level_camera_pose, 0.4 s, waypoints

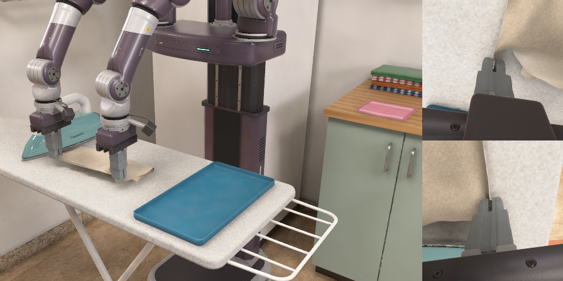R -418 502 1112, 0 100 0, -48 0 -88, 2. L -222 502 994, -1 100 0, 48 0 88, 2. Base. Camera 1425, 0 38 92, 100 -1 0
R396626528500600500452500412002 L444626499499600500548500588002 B500500500

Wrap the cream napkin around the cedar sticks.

R394625527500600500452500412006 L444625497499600500548500588005
